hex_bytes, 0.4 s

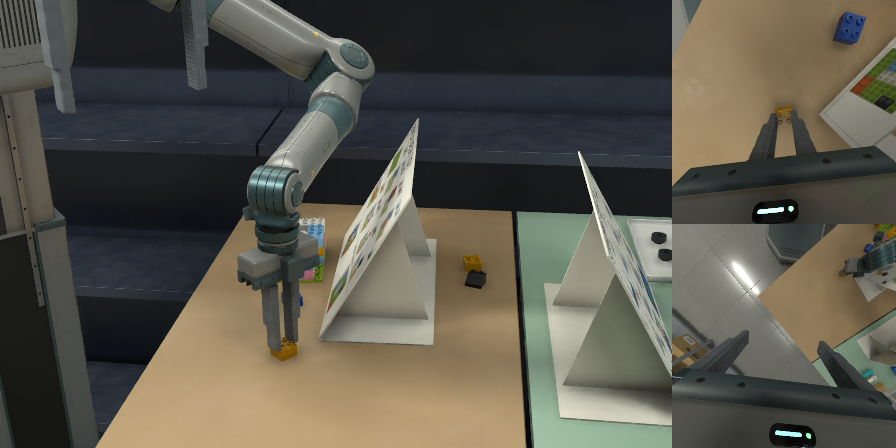R -208 228 865, 0 100 0, 83 0 56, 128. L -104 752 1247, 0 100 0, 75 1 66, 25. Base. Camera 1604, -1 40 91, 100 2 0

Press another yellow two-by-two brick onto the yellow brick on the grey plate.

7FB7FF8038008008000008FE9117877F3808907FF9800800800
